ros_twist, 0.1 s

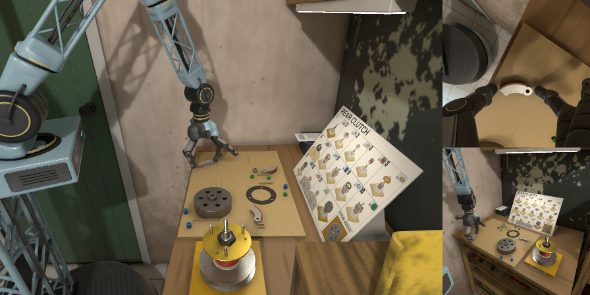R 595 66 34, 1 0 -100, 100 7 1, 76, tips 0 -51 176, 30 124 157, 0 48 178, -30 125 157. Camera 329 -831 570, 31 83 -46, 93 -37 -4

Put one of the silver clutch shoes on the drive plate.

twist: {linear: {x: 0.000, y: 0.000, z: 0.000}, angular: {x: 0.00, y: 0.00, z: 0.00}}
gripper: {position: 0.068}
thumb: {thumb_x: 0.000, thumb_y: 0.030, thumb_z: 0.000}
index: {index_x: 0.000, index_y: 0.000, index_z: 0.000}
middle: {middle_x: 0.000, middle_y: -0.030, middle_z: 0.000}
ring: {ring_x: 0.000, ring_y: 0.000, ring_z: 0.000}
